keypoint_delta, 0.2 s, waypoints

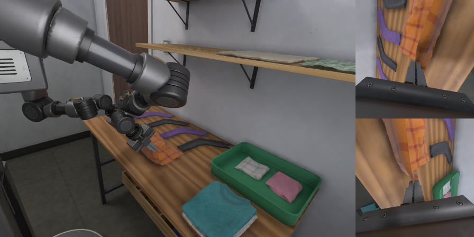R -82 472 704, 51 79 36, 59 -62 52, 2. L -233 472 902, 51 79 35, -59 62 -52, 2. Base. Camera 585, 2 41 91, 100 -5 0

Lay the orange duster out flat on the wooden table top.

R498505497503497503498502498 L495505499504497500499502495 B500500500
